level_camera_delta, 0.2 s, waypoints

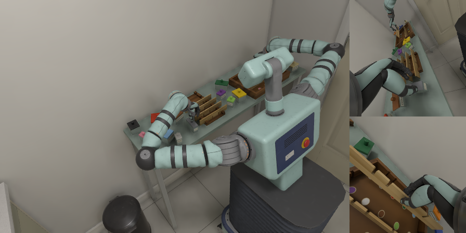R 420 864 1325, -1 100 0, -57 0 82, 0, tips 12 32 105, 21 45 106, 5 46 105. L -7 835 881, 0 100 0, -56 0 -83, 26, tips 12 -20 105, 20 -59 105, 5 -58 106. Base. Camera 978, -9 68 73, 99 13 0

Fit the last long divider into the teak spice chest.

R513514504500500500499t502511496i498493497m500496498 L499500500500500500499t500500500i500499500m500501500 B500501500
